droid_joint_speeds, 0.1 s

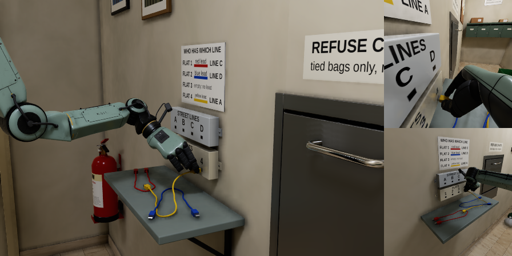R joints -28 15 81 -49 -79 122, 675 127 102, 58 7 -81, 18 -98 4, 1, tips 19 43 148, 21 71 150, 8 54 76, -14 51 68. Torso joints 806. Camera 429 -977 434, 21 96 -18, 98 -22 0

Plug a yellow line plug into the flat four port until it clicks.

[0.03, 0.07, -0.09, 0.11, 0.03, 0.04, 1.00, 0.000, 0.000, 0.000, 0.000, 0.000, 0.000, 0.000, 0.000, 0.000, 0.000, 0.000, 0.000, 0.000]
